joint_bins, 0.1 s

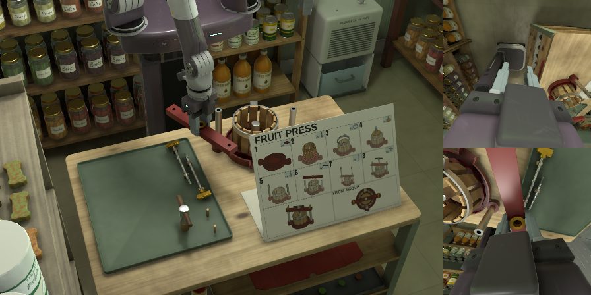R joints -17 49 -9 115 -1 25 -9, 441 -76 1037, 0 0 -100, 45 -89 1, 34. L joints 82 -11 33 129 0 30 0, 92 411 1136, 0 0 -100, 99 -14 0, 36. Torso joints 863. Base. Camera 1646 -447 2173, -68 25 -69, 34 94 1

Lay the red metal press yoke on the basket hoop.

118 126 126 124 129 136 117 64 128 128 128 128 128 128 128 97 128 128 128 128
